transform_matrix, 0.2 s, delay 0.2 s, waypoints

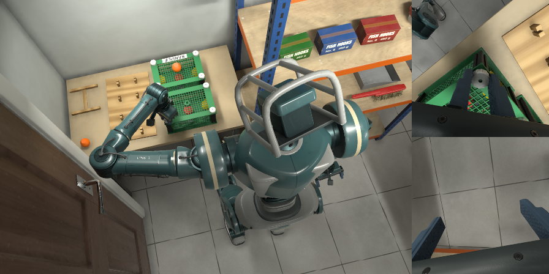R 56 -375 435, -29 -25 -92, -7 97 -24, 110. L 351 334 918, 0 0 -100, 77 63 0, 24. Base. Camera -309 253 2205, 39 -4 -92, -22 -97 -5
right matrix: -0.954 -0.068 -0.293 0.056 0.008 0.968 -0.249 -0.375 0.300 -0.240 -0.923 0.435; gripper: 0.110
left matrix: -0.632 0.775 0.001 0.351 0.775 0.632 -0.002 0.334 -0.002 0.000 -1.000 0.918; gripper: 0.024
base: 0.000 0.000 0.000

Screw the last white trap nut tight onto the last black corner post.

right matrix: -0.954 -0.067 -0.293 0.056 0.008 0.968 -0.249 -0.375 0.300 -0.240 -0.923 0.435
left matrix: 0.281 0.960 0.000 0.351 0.960 -0.281 -0.003 0.335 -0.003 0.000 -1.000 0.918; gripper: 0.021
